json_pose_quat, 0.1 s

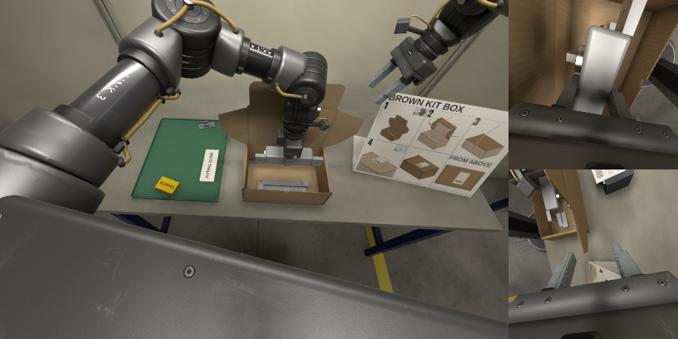R 669 -202 325, -8 41 -91, 98 19 0, 60. L 516 2 155, 4 1 -100, -98 -18 -4, 44. Base. Head 14 59. Camera 118 18 696, 51 12 -85, 24 -97 0
{"right": {"position": [0.669, -0.202, 0.325], "rotation": [0.167, -0.621, -0.754, -0.136], "gripper": 0.060}, "left": {"position": [0.516, 0.002, 0.155], "rotation": [0.015, -0.768, 0.640, -0.014], "gripper": 0.044}, "base": [0.000, 0.000, 0.000], "head": [0.237, 1.022]}

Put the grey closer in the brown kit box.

{"right": {"position": [0.668, -0.204, 0.325], "rotation": [0.167, -0.621, -0.753, -0.137]}, "left": {"position": [0.517, 0.001, 0.154], "rotation": [0.016, -0.768, 0.640, -0.015], "gripper": 0.034}, "head": [0.235, 1.022]}
